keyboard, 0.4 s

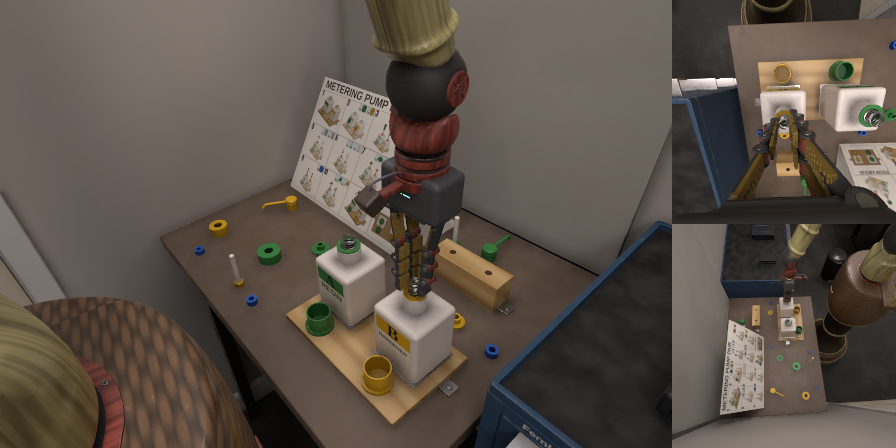R 81 429 444, 0 100 0, -63 0 78, 16. Base. Camera 610, -5 59 80, 100 8 0

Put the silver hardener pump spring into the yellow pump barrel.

> f8 x4
